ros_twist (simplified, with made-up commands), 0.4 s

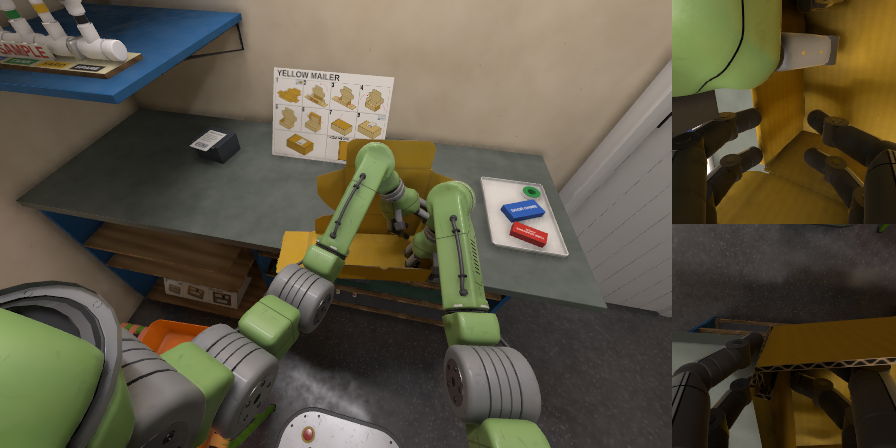R 532 -110 820, 0 -1 -100, -13 99 -1, 18, tips 19 -24 150, 18 10 142, -18 12 143, -18 -21 150. L 615 -73 883, 13 -50 -86, -9 85 -51, 37, tips 18 26 147, 18 -26 146, -18 -26 146, -18 26 147. Base. Head 14 50. Camera 105 18 1460, 63 15 -77, 24 -97 0

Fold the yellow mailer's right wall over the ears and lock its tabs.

right_twist: {linear: {x: 0.003, y: -0.009, z: 0.005}, angular: {x: 0.01, y: 0.01, z: 0.04}}
right_gripper: {position: 0.017}
right_thumb: {thumb_x: 0.000, thumb_y: 0.000, thumb_z: 0.000}
right_index: {index_x: 0.000, index_y: 0.000, index_z: -0.003}
right_middle: {middle_x: 0.000, middle_y: 0.000, middle_z: 0.000}
right_ring: {ring_x: 0.000, ring_y: 0.000, ring_z: 0.000}
left_twist: {linear: {x: 0.000, y: 0.000, z: 0.000}, angular: {x: 0.00, y: 0.00, z: 0.00}}
left_gripper: {position: 0.022}
left_thumb: {thumb_x: 0.000, thumb_y: 0.000, thumb_z: 0.000}
left_index: {index_x: 0.000, index_y: 0.000, index_z: 0.000}
left_middle: {middle_x: 0.000, middle_y: 0.000, middle_z: 0.000}
left_ring: {ring_x: 0.000, ring_y: 0.000, ring_z: 0.000}
cmd_vel: {linear: {x: 0.000, y: 0.000}, angular: {z: 0.000}}
head: {pan: 0.00, tilt: 0.00}
